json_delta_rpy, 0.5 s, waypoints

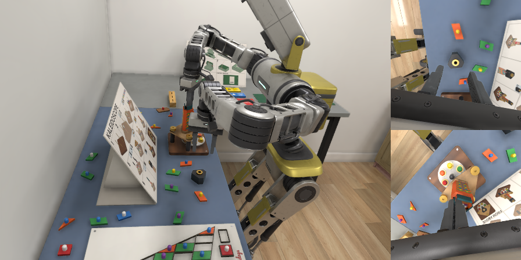R 344 -148 194, 0 0 -100, 50 87 0, 1. L 320 116 152, 0 0 -100, 98 -22 0, 49. Base. Camera 489 899 675, -15 -86 -49, -99 12 9

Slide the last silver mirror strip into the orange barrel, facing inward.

{"right": {"position": {"x": 0.0, "y": 0.0, "z": -0.1}, "rotation": {"roll": -0.1, "pitch": -0.5, "yaw": 0.0}, "grip": 0.15}, "left": {"position": {"x": 0.3, "y": 0.1, "z": 0.1}}, "base": {"forward": -0.1, "left": 0.0, "turn_left": 0.0}}
